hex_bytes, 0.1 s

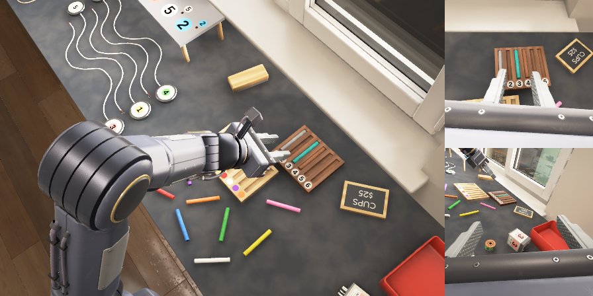R 116 723 -64, 11 18 98, 94 -34 -5, 110. L 30 800 395, 65 68 35, 49 -1 -87, 36. Camera 931, -10 89 44, 99 11 0

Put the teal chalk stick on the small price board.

8008008018008008000007F881D8E085E7777A9ACB
